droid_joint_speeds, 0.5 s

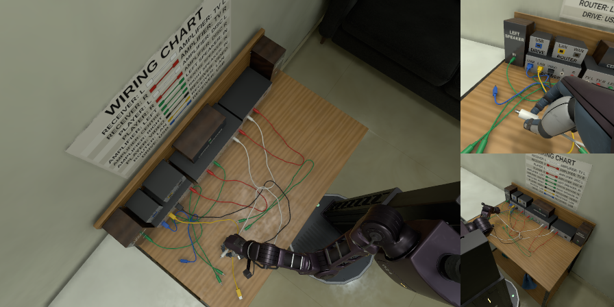R joints 29 -10 44 117 151 81 -141, 463 -405 121, 50 2 -87, 5 -100 0, 3, tips 14 28 105, 13 49 106, 5 38 54, -9 36 47, -18 35 43. Torso joints 642. Base. Camera 382 -461 1240, -16 -18 -97, -72 69 0

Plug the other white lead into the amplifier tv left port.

[-0.01, -0.01, 0.00, 0.02, 0.00, 0.01, -0.01, 1.00, 0.000, 0.000, 0.000, 0.000, 0.000, 0.000, 0.000, 0.000, 0.000, 0.000, 0.000, 0.000, 0.000, 0.000, 0.000, 0.000, 0.195, -0.060, -0.203]
